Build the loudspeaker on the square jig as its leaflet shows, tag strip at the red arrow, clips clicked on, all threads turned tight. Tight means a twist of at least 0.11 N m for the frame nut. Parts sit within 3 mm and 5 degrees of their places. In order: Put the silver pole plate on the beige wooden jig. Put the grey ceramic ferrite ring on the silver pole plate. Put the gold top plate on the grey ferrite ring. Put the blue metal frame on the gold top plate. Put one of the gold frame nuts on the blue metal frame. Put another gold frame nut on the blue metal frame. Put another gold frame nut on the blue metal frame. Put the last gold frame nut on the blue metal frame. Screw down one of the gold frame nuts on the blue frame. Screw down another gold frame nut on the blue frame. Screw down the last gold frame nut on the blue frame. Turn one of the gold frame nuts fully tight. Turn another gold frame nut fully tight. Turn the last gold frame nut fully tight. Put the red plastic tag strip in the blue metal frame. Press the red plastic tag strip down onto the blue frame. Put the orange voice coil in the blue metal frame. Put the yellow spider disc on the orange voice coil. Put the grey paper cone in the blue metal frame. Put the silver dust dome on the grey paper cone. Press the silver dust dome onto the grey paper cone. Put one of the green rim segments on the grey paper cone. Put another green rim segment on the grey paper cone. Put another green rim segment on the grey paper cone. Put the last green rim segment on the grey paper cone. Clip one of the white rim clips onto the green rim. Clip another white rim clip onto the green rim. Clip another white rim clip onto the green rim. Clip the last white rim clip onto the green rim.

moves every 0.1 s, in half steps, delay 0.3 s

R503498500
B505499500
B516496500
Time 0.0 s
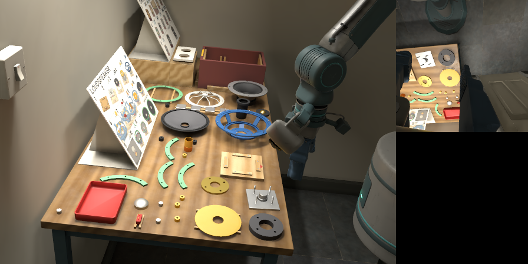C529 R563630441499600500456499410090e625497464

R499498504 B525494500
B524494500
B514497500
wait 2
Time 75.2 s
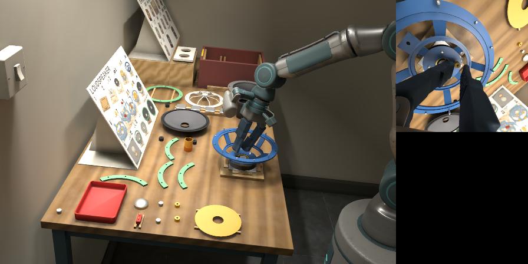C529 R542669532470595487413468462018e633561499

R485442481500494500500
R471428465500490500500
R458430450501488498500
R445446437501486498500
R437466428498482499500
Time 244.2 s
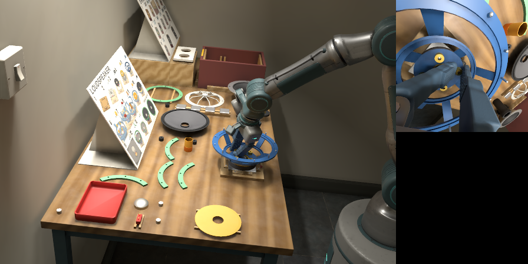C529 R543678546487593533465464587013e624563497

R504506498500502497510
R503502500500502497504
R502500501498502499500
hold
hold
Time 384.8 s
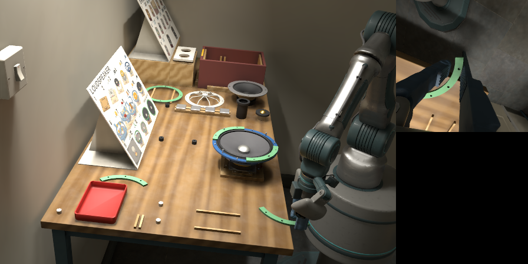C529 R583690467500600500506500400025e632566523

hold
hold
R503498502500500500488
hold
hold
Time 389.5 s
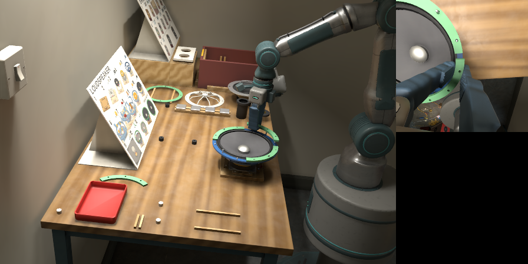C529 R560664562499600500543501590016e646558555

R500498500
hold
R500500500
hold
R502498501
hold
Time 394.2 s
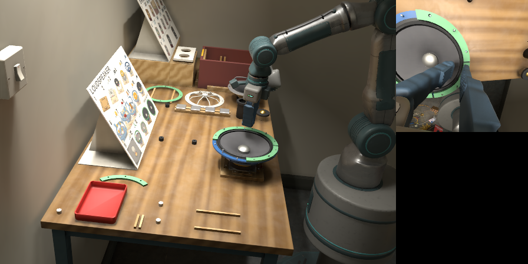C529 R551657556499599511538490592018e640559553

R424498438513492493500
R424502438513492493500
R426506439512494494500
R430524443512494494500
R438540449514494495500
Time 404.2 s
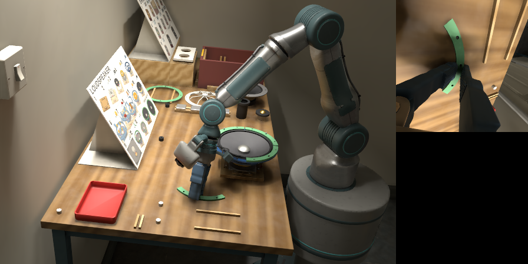C529 R510688491485592465466462414011e589568537

R507506498500502500500
R516506492500514500500
R529506485500526500500
R543508480500532500500
R552508479500534500500
R559508480500530500500
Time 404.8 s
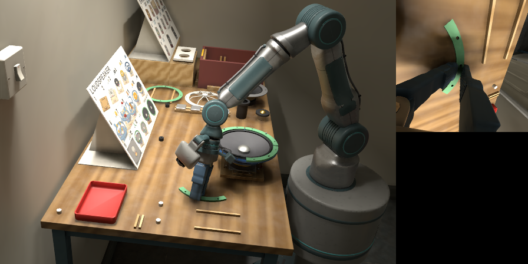C529 R511688490483592465461461416011e591568537

R568508484500524500500
R570510489500516500500
R570508491
R571510490
R570508489501498498500
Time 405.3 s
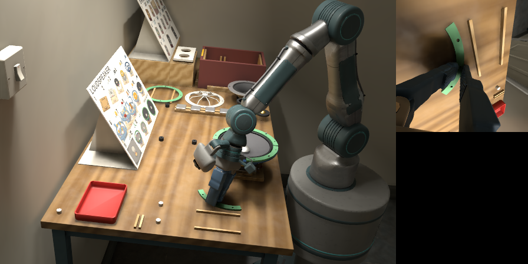C529 R524688485474592471440461430010e602563536

R573510488501494498500
R571510487500490497500
R572510480500488497500
R567510473500484497500
R566510468501482496500
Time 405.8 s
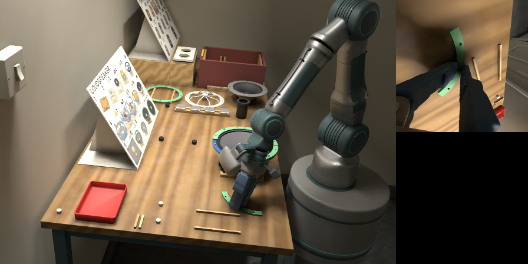C529 R540688482473592471439461431011e612560538

R566510468501482496500
R566510468500482497500
R563510468501482496500
R557510473501484496500
R547510478500488497500
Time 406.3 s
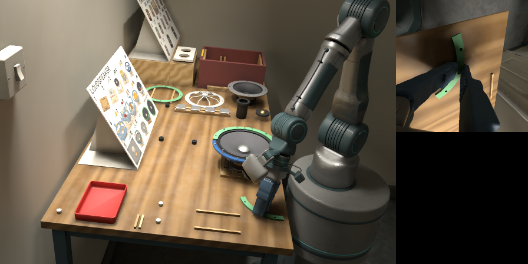C529 R557688476477592468449460424011e619559539

R531510486
R516510492500496497500
hold
hold
R515508497
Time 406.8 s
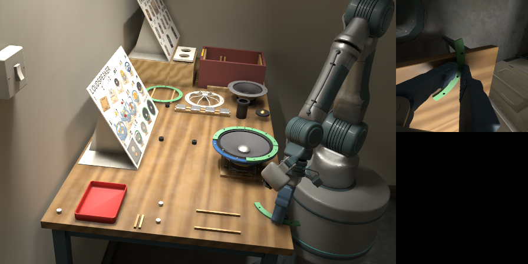C529 R568688470481592466458461418012e622558540

R524508496
R528508497
R528508497
R521506499
R513502500501500498506
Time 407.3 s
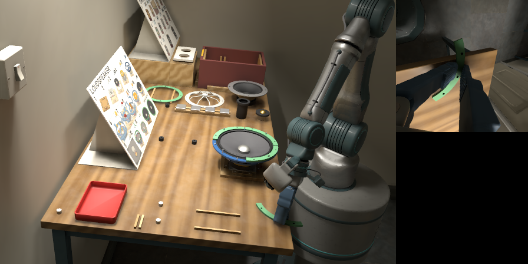C529 R570688470482592466459461418011e623558540

R507500501
hold
hold
hold
R504498501
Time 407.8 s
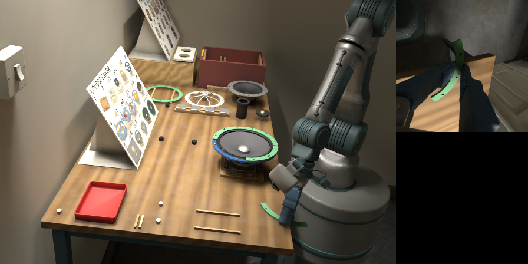C529 R573688469482592466458462418016e624558541

R506494502500500500509
R510486500505496496500
R511480499512490494500
R517486498519484492500
R521496499523480490500
R523502500527478491500
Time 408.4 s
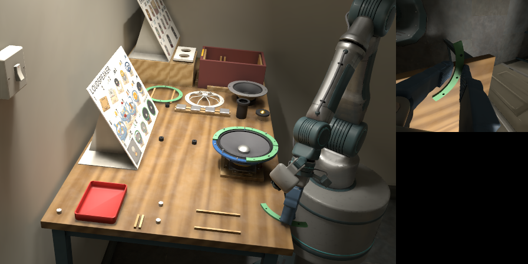C529 R574687469484593467459464416025e625558541

R523502500530478491500
R521500499529478492500
R520500500525480494500
R514500501515488497500
hold
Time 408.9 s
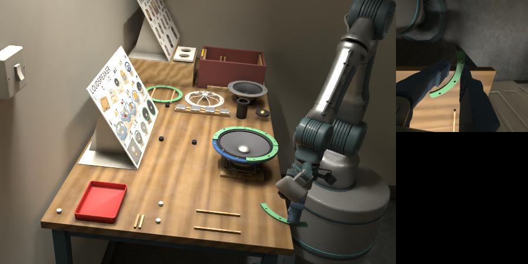C529 R579686469496599488473487405025e622559535

hold
hold
R502502491500494497500
R502506484500488497500
R501512488
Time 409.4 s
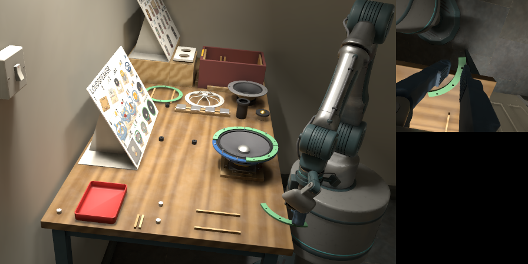C529 R582686468499600500482500402025e620560530

R501514498
R503514502
R502514501
R500510503
R502506504
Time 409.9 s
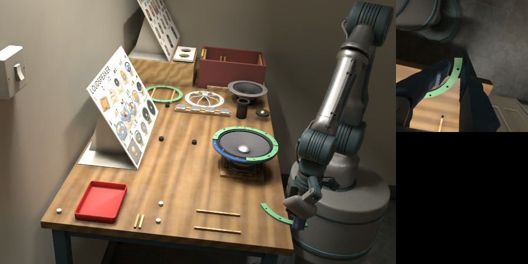C529 R582689466500600500487500401025e618561527

R502502504
hold
hold
R503498502500498500487
hold
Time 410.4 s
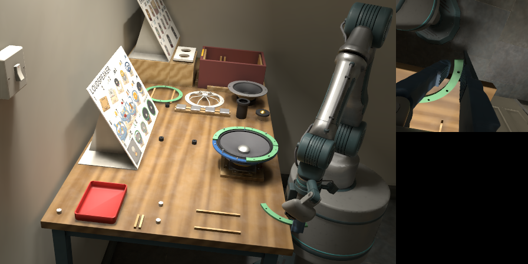C529 R582692467500600500487500401025e617562525

hold
hold
hold
hold
R502496501
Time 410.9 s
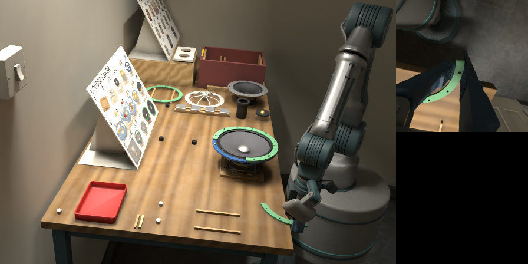C529 R582692467501600500488500401016e617562526

R502486501
R502476501
R499470502
R494470501
R480478502
R465484503
R458490505
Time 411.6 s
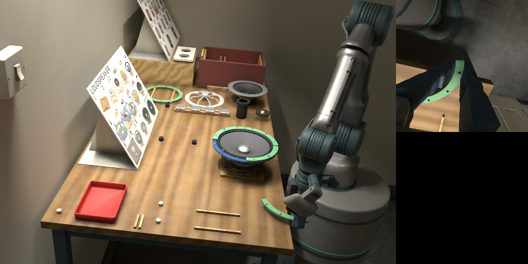C529 R581687467500600500488500401016e619561528

R461490505
R476494504
hold
hold
hold
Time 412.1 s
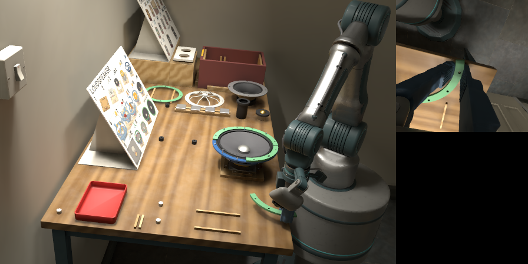C529 R572684468501600500488500401016e616561528

hold
R491470515500504500500
R477440533500508500500
R469418547500510500500
R464416553502510501500
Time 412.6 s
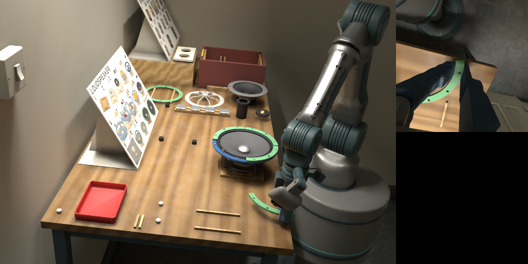C529 R572684468501600500488500401016e616561528

R456424562502512501500
R449440572502514501500
R443462580502516501500
R438486586503518500500
R436504589502518501500
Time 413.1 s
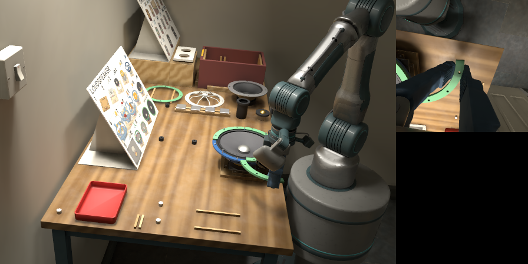C529 R561663482500600499478499403016e623558541

R438512589502516501500
R446514579503514502500
R455514564503512502500
R476508537503508502500
hold
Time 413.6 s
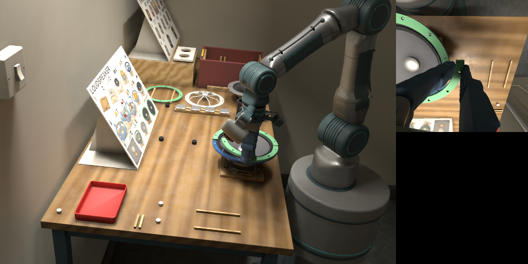C529 R544662505501600498463499407016e621558545

R502498501
hold
R500500500
R498504499
R497506498498500499500
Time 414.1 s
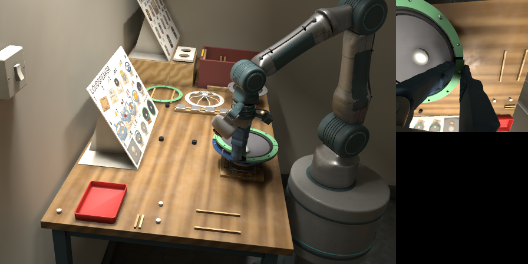C529 R540664512500600500459500409016e619558545

R500506497
R501506498
R503504500
R502502501500498500500
R503502502498496499500
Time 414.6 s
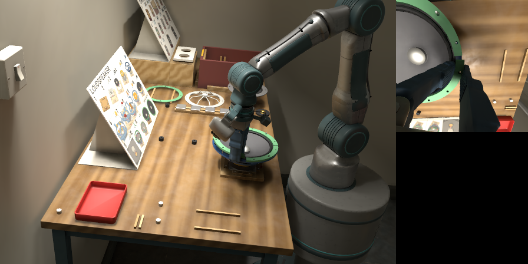C529 R539666511500600499459500409016e617559545

R503502502497494498500
R503500502495494496500
R504498501494496495500
R503498500494498495500
R503498500494500495500
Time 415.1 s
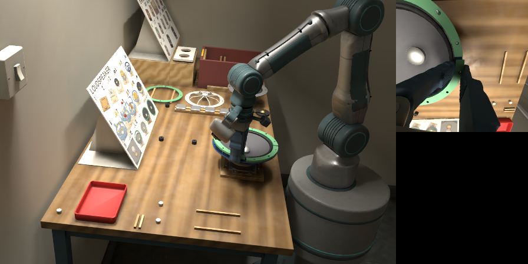C529 R539666511501600498461499408016e616559545

R503498500495500496500
hold
hold
R502498501500500500510
R502498501500500500504
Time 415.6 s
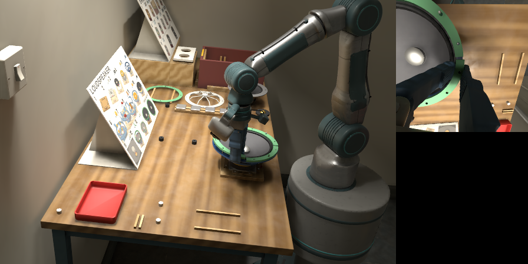C529 R539666511505600494462496408016e615559545

hold
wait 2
R503500500
R503498500
R503494500
R503482500
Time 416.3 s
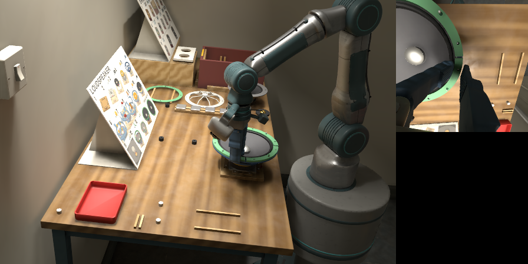C529 R539666511505600494462497408019e615559545

R503468500
R503468500
R503482500
hold
hold
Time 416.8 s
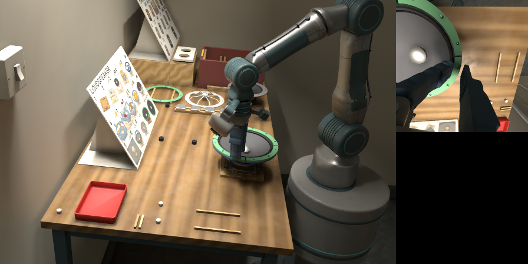C529 R539662511505600494462496408020e616559545

R477492487496504502507
R451486472494510505500
R428484459492514507500
R418484452490514510500
R413486450489516511500
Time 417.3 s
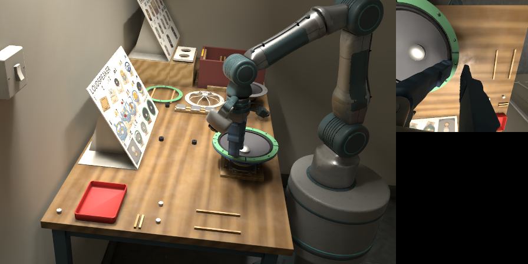C529 R536660509504600492460494408027e616559545

R410490450489518511500
R410502450489516511500
R414516451489516511500
R420534453491516511500
R426550458491514511500
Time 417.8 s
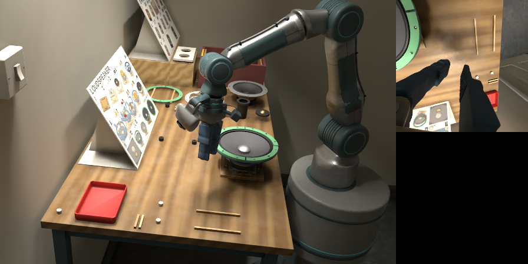C529 R512657496495599484448483416027e601563539

R434566464491512511500
R442572470494510511500
R452568473495510509500
R463556479495508506500
R480530490496504505500
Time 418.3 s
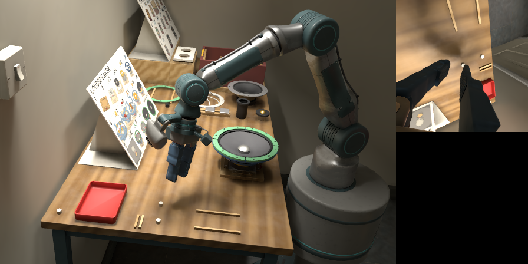C529 R492671484485596478440473425027e585571532

R494508498
hold
hold
hold
hold
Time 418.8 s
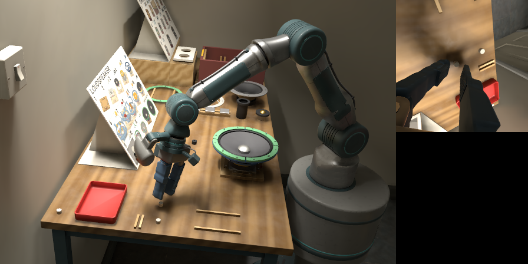C529 R484681481480595476437469428027e577577528

hold
R504496501
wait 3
R503516500500500503487
R502534497
R502532497
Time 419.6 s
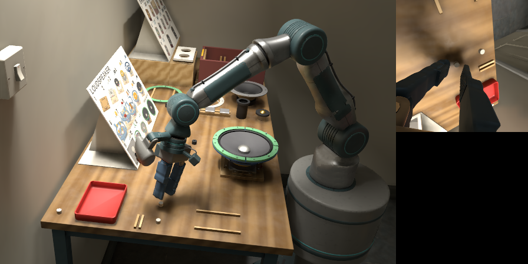C529 R485681480480595476438469428027e577577528

R501518498
R501508498
R500508497
R498506499
R500506500
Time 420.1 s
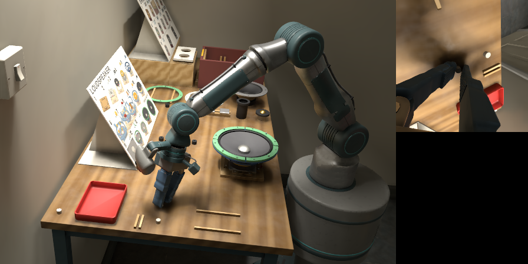C529 R485687480479595477438469428014e575579527

hold
R503502500500502500494
R503502502
R505502504
hold
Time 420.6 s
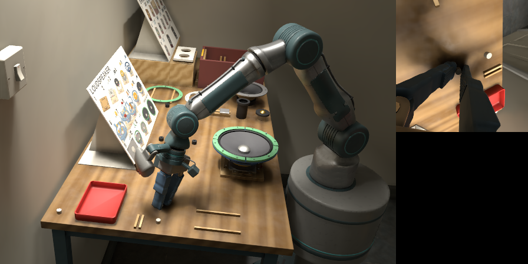C529 R484689479479595476438468428014e574580527

hold
R505498504
R505492504
R503480502
R503470500
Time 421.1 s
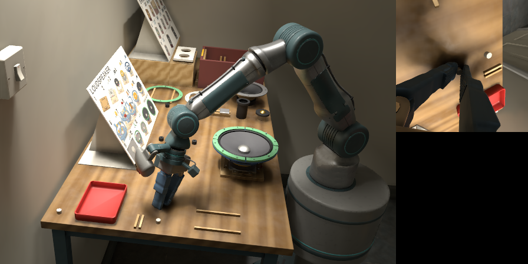C529 R484689479479595476437468429011e574580527

R503466500
R502470501
R502480501
hold
hold
